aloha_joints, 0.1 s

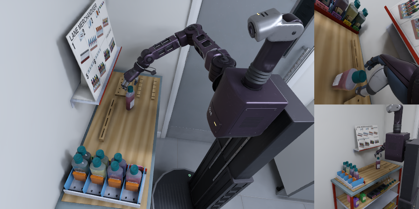R joints 81 88 -108 101 92 -26 -29, 427 -401 192, 9 -15 -98, 83 56 -1, 57, tips 12 5 104, 20 74 105, 6 74 105, -8 34 55, -18 32 50. Torso joints 855. Base. Camera 447 432 954, -15 -66 -73, -99 10 12
[1.409, 1.531, -1.886, 1.766, 1.602, -0.459, -0.500, 0.70, 0.012, 0.005, 0.104, 0.020, 0.074, 0.105, 0.006, 0.074, 0.105, -0.008, 0.034, 0.055, -0.018, 0.032, 0.050, 0.855, 0.000, 0.000, 0.000]

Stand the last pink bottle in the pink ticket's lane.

[1.400, 1.484, -1.863, 1.636, 1.979, -0.582, -0.869, 0.71, 0.012, 0.004, 0.104, 0.020, 0.075, 0.106, 0.006, 0.075, 0.105, -0.008, 0.034, 0.055, -0.018, 0.032, 0.050, 0.855, 0.000, 0.000, 0.000]
